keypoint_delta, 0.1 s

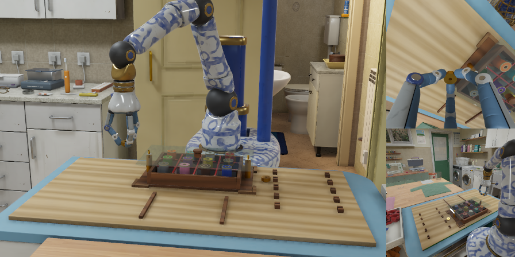R -194 382 1322, 0 100 0, 100 0 -5, 20, tips 0 -18 145, 15 8 146, -16 9 146. Base. Camera 501, 0 25 97, 100 -1 0

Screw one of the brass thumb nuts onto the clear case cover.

R530500506515500495485500505t500514494i482490489m518490490
